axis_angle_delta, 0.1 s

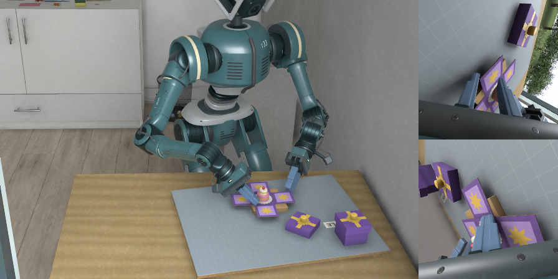R 561 -240 44, 45 56 -69, -43 -55 -72, 0. L 556 -104 48, 42 -66 -62, 32 -52 79, 31. Base. Camera 1807 -1120 1054, -77 44 -47, 48 87 2

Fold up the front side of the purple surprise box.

right position: -0.1 0.1 -1.0; rotation: -0.41 0.91 0.11 1.1; gripper: 0.0
left position: 0.0 -0.8 1.8; rotation: -0.31 0.92 -0.22 0.1; gripper: 3.1
